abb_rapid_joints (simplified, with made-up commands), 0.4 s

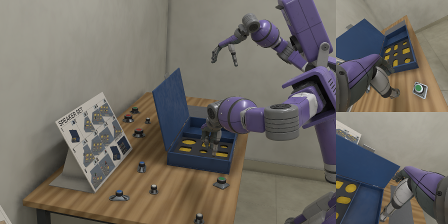R joints 128 48 -66 104 -106 98 -129, 538 -188 396, 0 0 -100, 100 0 0, 96, tips 15 -12 123, 21 106 124, 4 106 125, -13 107 122. L joints 83 94 -67 130 97 -44 -21, 378 271 149, 0 0 -100, -63 78 0, 50, tips 15 -15 124, 24 -79 125, 6 -80 125, -10 -40 67. Torso joints 410. Base. Camera -154 1577 771, 46 -83 -32, -86 -50 4
T_ROB_R: MoveAbsJ [128.4,48.5,-66.0,104.3,-105.9,97.5,-128.8], v10, fine, tool0;
T_ROB_R: g_MoveTo 96.0;
T_ROB_R: Set_thumb [14.9,-12.0,123.1];
T_ROB_R: Set_index [21.1,105.6,124.2];
T_ROB_R: Set_middle [3.9,106.3,125.3];
T_ROB_R: Set_ring [-12.6,106.7,121.6];
T_ROB_L: MoveAbsJ [83.4,94.3,-67.4,129.6,97.1,-44.1,-20.9], v10, fine, tool0;
T_ROB_L: g_MoveTo 49.7;
T_ROB_L: Set_thumb [15.1,-14.6,124.2];
T_ROB_L: Set_index [23.7,-78.8,125.5];
T_ROB_L: Set_middle [5.8,-79.8,125.1];
T_ROB_L: Set_ring [-9.8,-40.0,66.5];
Set_torso [410.3];
Set_base [0.0,0.0,0.0];

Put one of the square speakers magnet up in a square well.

T_ROB_L: MoveAbsJ [76.5,91.9,-73.4,127.7,103.4,-40.4,-47.6], v200, fine, tool0;
T_ROB_L: g_MoveTo 49.2;
T_ROB_L: Set_thumb [15.1,-14.9,124.3];
T_ROB_L: Set_index [23.7,-79.3,125.4];
T_ROB_L: Set_middle [6.9,-79.2,125.1];
T_ROB_L: Set_ring [-9.8,-40.4,65.8];
